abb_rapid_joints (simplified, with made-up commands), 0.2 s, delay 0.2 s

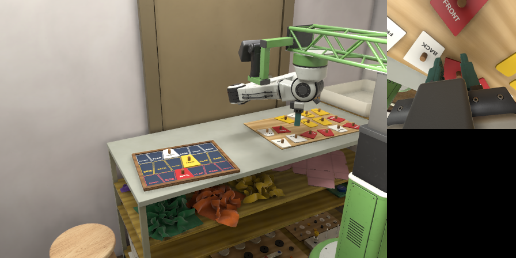R joints -30 75 91 138 -79 -100 -154, 537 -157 75, 0 1 -100, 73 -69 0, 33. Torso joints 365. Base. Camera -736 1030 762, 84 -38 -39, -42 -91 -3
MoveAbsJ [-29.5,75.1,91.5,137.8,-78.8,-100.3,-154.0], v10, fine, tool0;
g_MoveTo 33.1;
Set_torso [365.1];
Set_base [0.0,0.0,0.0];

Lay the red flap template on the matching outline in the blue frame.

MoveAbsJ [-15.6,73.4,93.1,136.0,-76.1,-99.9,-153.2], v300, fine, tool0;
Set_base [0.2,-0.1,0.0];
